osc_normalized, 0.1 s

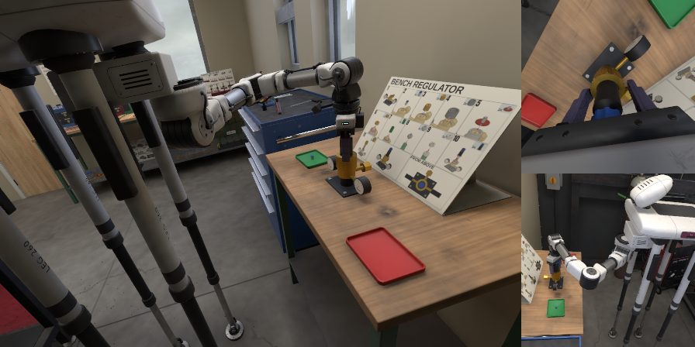R 660 -29 966, 0 0 -100, 55 84 0, 67. Base. Camera 309 -633 1282, 12 88 -46, 96 -22 -17

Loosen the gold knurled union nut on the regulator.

[0.001, 0.000, 0.002, -0.002, -0.001, -0.312, -0.22, 0.000, 0.000, 0.000]
